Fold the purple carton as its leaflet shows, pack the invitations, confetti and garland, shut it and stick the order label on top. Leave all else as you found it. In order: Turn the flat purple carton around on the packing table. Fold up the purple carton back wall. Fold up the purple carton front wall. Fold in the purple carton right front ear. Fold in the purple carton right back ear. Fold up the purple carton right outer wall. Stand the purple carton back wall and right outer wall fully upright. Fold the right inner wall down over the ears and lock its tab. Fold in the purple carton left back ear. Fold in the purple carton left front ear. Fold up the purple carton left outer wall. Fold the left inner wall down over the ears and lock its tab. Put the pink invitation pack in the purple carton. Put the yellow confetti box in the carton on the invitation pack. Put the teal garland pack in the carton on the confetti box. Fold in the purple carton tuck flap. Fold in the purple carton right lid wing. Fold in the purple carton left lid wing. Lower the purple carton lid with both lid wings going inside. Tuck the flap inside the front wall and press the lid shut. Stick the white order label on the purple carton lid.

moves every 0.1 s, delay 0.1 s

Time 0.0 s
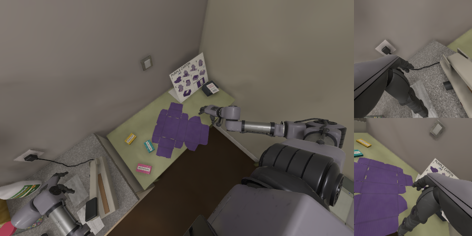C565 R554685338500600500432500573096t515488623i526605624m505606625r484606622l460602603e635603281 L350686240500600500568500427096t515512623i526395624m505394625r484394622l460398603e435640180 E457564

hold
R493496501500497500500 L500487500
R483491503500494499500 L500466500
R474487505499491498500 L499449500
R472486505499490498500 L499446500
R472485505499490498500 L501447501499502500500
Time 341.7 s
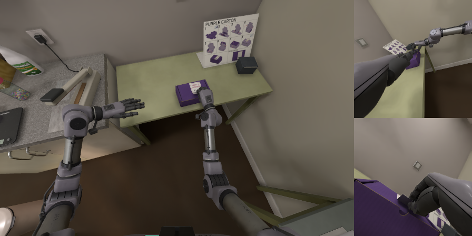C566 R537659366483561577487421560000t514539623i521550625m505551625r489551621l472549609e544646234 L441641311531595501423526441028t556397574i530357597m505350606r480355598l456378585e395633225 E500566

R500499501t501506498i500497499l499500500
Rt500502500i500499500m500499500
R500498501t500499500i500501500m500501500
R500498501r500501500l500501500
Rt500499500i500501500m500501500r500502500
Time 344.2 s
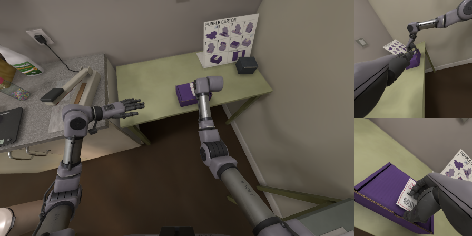C566 R537660368500600498479502598041t515515625i523572626m505571626r487572622l467573609e539623266 L441641311531595501423526441028t556397574i530357597m505350606r480355598l456378585e395633225 E500566

Rt501512498i500496499m500498499
R500503498499500500500t501517497i499493499m500497499
Rt501512498
Rt500504499i500499500m500499500
Rt500498500i500502500m500501500
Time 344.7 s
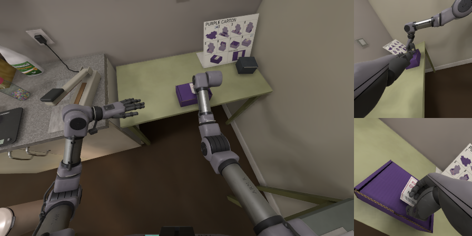C566 R537660368502599490479510597021t516531623i522566625m505569625r487572622l467573609e540619270 L441641311531595501423526441028t556397574i530357597m505350606r480355598l456378585e395633225 E500566

R500501498t500492502i501507501m500505501r500504500l499503501
R500501496t499484502i501515501m500513501r499510500l498508501
R501501496t499479501i502519501m500517501r499513500l498510500
R501501496t500483500i502518501r499511500l498510499
R500502496t500490500i501515500m500512500 Lm500501500
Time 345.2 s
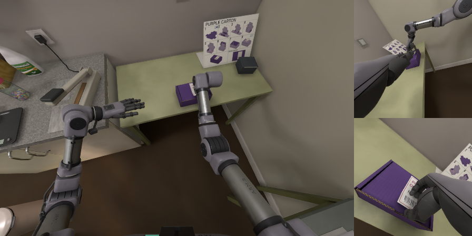C566 R537659367502599490479510597045t515517625i523576625m505578625r486581622l465580610e539620269 L441641311531595501423526441028t556397574i530357597m505350606r480355598l456378585e395633225 E500566

R500503496i501512500m500509500 Lm500497496
R500503496i501511499m500507500 Lm500496495
R500503496
R500503496
R500503496i500503500
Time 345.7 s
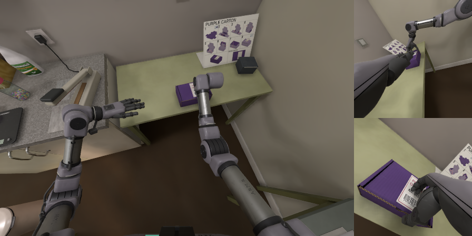C566 R538659365502600491479510597069t515506625i524591625m505590625r486587622l464587609e539622267 L441641311531595501423526441028t556397574i530357597m505350607r480355598l456378585e395633225 E500566

Ri500500501m500500501
Ri499495501m500498501
Ri499493501m500497501
Ri499493500m500496501
R499502498i499495500m500496501
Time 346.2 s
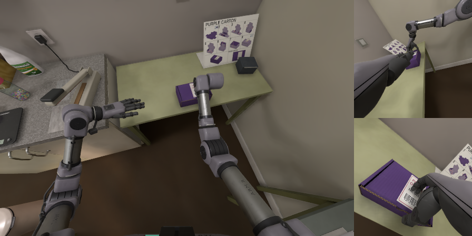C566 R538659365502600491479509597069t515506625i524590625m505591625r486587622l464587609e539622267 L441641312531595501423526442028t556397574i530357597m505350606r480355598l456378585e395633225 E500566

R499493501498499500500i500498500m500495501
R498485506498497500500i500501500
R496485517498495501500i500501500m500498500
R494493524498494502500i500501500m500500499
R495503524498494502500
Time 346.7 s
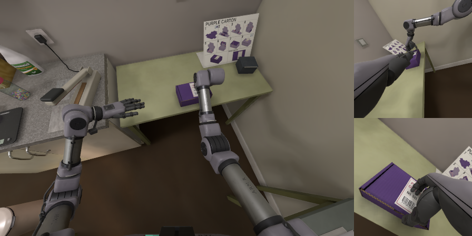C566 R537655367502599488475512596065t515506625i524586625m505586626r486587622l464587609e540617271 L441641311531595501423526441028t556397574i530357597m505350606r480355598l456378585e395633225 E500566

R496509519498495501500
R497512511499497501500
R499511504
R500508500
R501503498
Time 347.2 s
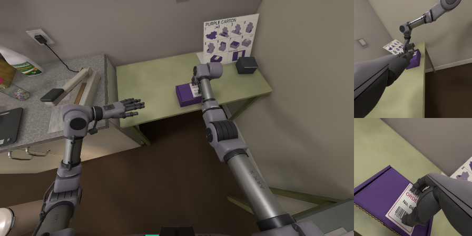C566 R535658375501599486468514594065t515506625i524586626m505586625r486587622l464587609e543604280 L441641311531595501423526442028t556397574i530357597m505350606r480355598l456378585e395633225 E500566

R502495494m500502501
R503487488i500501500
R505487480
R508495474
R509501470m500499500 Lm500501500
